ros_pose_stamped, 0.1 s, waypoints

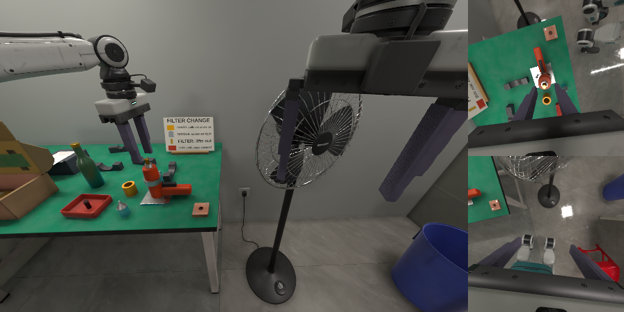R 370 -50 278, 0 0 -100, 0 -100 0, 128. L 461 425 185, 0 0 -100, -97 -23 0, 46. Base. Camera 156 28 421, 82 27 -51, 32 -95 0
right_pose: {position: {x: 0.3699, y: -0.0499, z: 0.2778}, orientation: {x: -1.000, y: 0.000, z: 0.000, w: 0.000}}
right_gripper: {position: 0.1280}
left_pose: {position: {x: 0.4608, y: 0.4246, z: 0.1845}, orientation: {x: -0.783, y: 0.621, z: 0.000, w: 0.002}}
left_gripper: {position: 0.0460}
base: {forward: 0.0000, left: 0.0000, turn_left: 0.000}

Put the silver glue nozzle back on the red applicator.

right_pose: {position: {x: 0.3695, y: -0.0494, z: 0.2782}, orientation: {x: -1.000, y: 0.000, z: 0.000, w: 0.000}}
left_pose: {position: {x: 0.4098, y: 0.4514, z: 0.1715}, orientation: {x: -0.796, y: 0.606, z: 0.000, w: 0.001}}
base: {forward: 0.0002, left: -0.0001, turn_left: -0.001}
